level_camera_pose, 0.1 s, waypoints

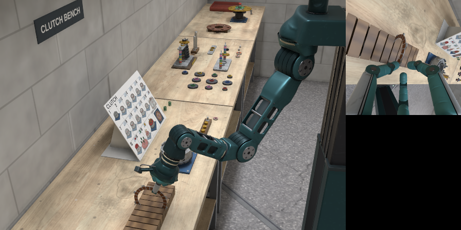R -65 900 1168, -23 85 48, 40 -37 84, 22, tips 0 -20 153, 17 10 153, -17 10 153. Base. Camera 1905, -1 47 88, 100 2 0
R484725542477585548540463584022t500500500i500500500m500500500 B500500500

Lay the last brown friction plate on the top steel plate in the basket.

R482730543t500499500
